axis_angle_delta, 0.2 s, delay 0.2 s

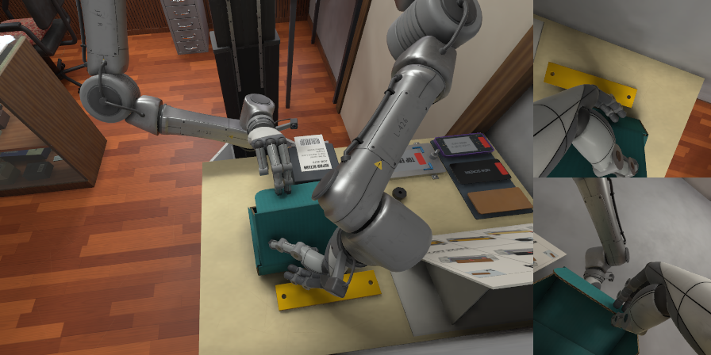R 551 -37 968, 91 -4 -42, 42 -3 91, 10, tips 16 38 135, 25 63 135, 7 66 134, -11 47 60. L 671 -62 902, -51 -70 -51, -40 -33 86, 70, tips 12 -8 134, 26 -94 135, 7 -95 135, -11 -44 71. Base. Camera 810 -116 1423, -54 10 -84, 22 98 -2

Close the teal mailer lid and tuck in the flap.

right position: 0.5 -0.2 -1.0; rotation: -0.15 0.99 -0.04 3.1; gripper: 0.0; thumb: 0.2 1.1 -0.4; index: 0.0 -0.4 -0.1; middle: 0.0 -0.5 -0.1; ring: 0.0 -0.1 0.2
left position: -0.3 -0.1 -0.1; rotation: 0.16 0.98 0.09 1.3; gripper: 5.4; thumb: 0.0 0.0 0.0; index: 0.0 0.0 0.0; middle: -0.3 1.7 -0.3; ring: 0.0 0.0 0.0
base: 0.0 0.0 0.0
